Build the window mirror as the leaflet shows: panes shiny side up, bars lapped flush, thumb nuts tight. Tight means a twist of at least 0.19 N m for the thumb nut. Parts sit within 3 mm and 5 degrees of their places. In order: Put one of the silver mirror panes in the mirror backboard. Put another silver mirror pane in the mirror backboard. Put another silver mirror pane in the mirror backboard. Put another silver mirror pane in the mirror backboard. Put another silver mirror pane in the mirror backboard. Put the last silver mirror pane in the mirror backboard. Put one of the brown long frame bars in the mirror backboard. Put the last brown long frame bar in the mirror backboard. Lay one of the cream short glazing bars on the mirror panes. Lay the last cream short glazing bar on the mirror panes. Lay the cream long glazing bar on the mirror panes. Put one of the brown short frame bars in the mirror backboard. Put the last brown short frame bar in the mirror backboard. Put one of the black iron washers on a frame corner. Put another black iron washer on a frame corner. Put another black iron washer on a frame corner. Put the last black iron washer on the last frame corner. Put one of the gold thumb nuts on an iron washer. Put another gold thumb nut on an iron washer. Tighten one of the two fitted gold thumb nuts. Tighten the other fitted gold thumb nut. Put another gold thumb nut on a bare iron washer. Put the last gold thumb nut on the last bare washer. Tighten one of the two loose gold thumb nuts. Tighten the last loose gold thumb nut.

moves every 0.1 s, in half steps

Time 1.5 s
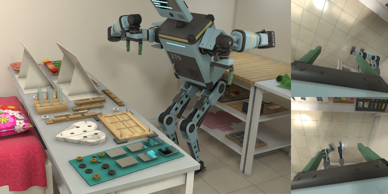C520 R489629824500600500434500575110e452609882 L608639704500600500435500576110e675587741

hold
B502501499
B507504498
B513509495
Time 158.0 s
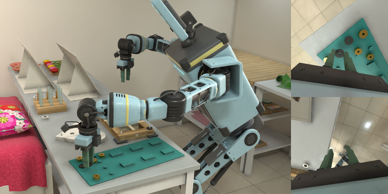C520 R478655751500600500555500583040e524611813 L453669537500600500533500594028e529616551

L510440533
L521456562
L529474587
L533492603
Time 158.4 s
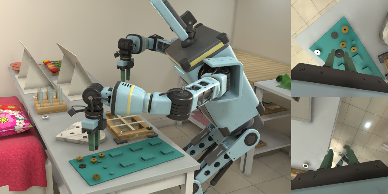C520 R478656751500600500555500583040e524610813 L458661552500600499533501594028e534613546

L536500611
L536502611e509502493
L534500611e500500500
L534500613e491504507
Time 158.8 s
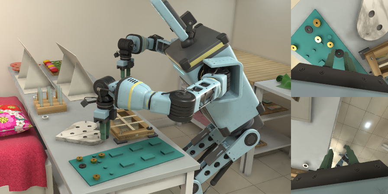C520 R478656751500600500555500583040e524611813 L465661573500600499533501594028e537614545

L534500613e483504512
L536502611500502498500e478504516
L533504603e472502521
L528506590
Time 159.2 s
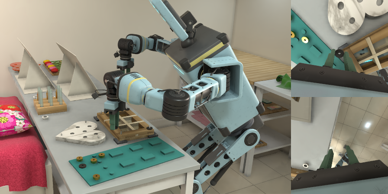C520 R478656751500600500555500583040e524611813 L474662599500600499534501594028e532614548

L518520560502500500500
L509530531
L505524512
hold
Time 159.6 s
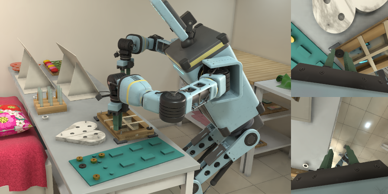C520 R478656751500600500555500583040e524611813 L476666606500600499534500594028e530617551

hold
hold
L502500498
L506502497
L510502497
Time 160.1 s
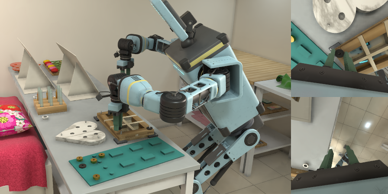C520 R478656751500600500555500583040e524611813 L477667605500600499534500594028e530617550

L510500497
L510500499500500498500
L510502499
L510504497
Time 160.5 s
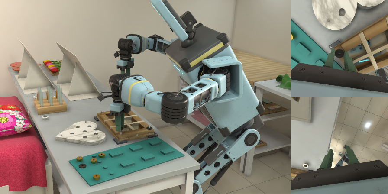C520 R478656751500600500555500583040e524611813 L479667605501600499534500594028e531617549

L508506497
L504508498
L500510500
L500510500
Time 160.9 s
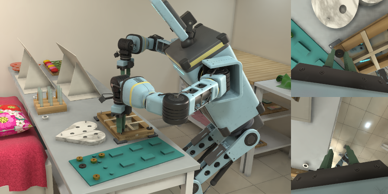C520 R478656751500600500555500583040e524611813 L480668604501600499534500594028e532618549

L500510500
L500510500
L500510500
L500510500
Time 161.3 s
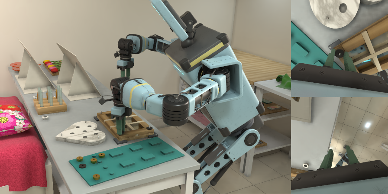C520 R478656751500600500555500583040e524611813 L480670604501600499534500594028e532619549

L500512500
L500510500
hold
hold
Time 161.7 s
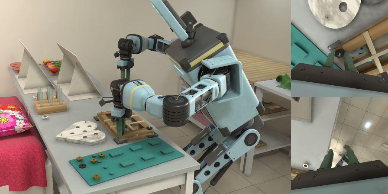C520 R478656751500600500555500583040e524611813 L480672604501600499534500594028e533620549

L500502500500500500514
L500500500500500500508
hold
hold
